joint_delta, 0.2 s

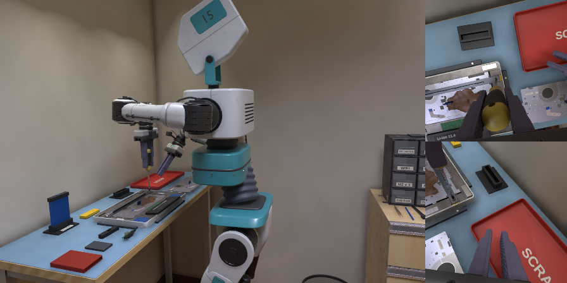R joints 2 44 4 115 -111 79 -32, 460 -275 73, 40 47 -78, 76 -65 0, 16. L joints 94 -10 -92 67 -86 89 72, 436 -121 153, 0 0 -100, -9 -100 0, 33. Torso joints 370. Base. Camera -277 1112 449, 30 -94 -14, -95 -30 -2

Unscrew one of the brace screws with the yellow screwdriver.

R501500500499500500500500 L503500493501505494790490 B500500500
